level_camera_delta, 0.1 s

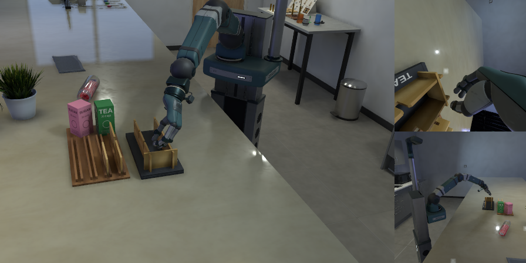R -91 597 1022, -58 79 -20, 37 3 -93, 16, tips 15 31 124, 24 63 125, 7 63 125. Base. Camera 1712, 2 48 88, 100 -5 0

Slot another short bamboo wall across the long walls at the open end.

R484477508498510492501t500500500i500500500m500500500 B500500500
